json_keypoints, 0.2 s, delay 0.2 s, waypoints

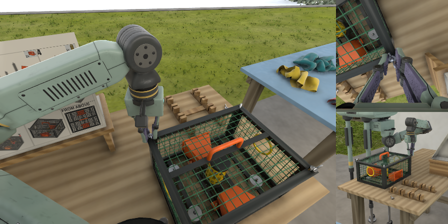R 519 -105 186, 0 -1 -100, 42 91 -1, 14. Base. Head -24 44. Camera 231 -33 552, 66 -29 -69, -41 -91 0
{"arm": {"points": [519.4, -104.1, 305.8, 512.2, -120.2, 185.9, 526.3, -89.3, 185.7]}, "base": [0.0, 0.0, 0.000], "head": [-0.420, 0.766]}

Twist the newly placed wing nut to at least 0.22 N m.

{"arm": {"points": [519.4, -105.3, 306.3, 506.7, -132.5, 186.3, 532.4, -78.2, 186.3]}, "base": [-0.4, -0.3, 0.000], "head": [-0.436, 0.767]}
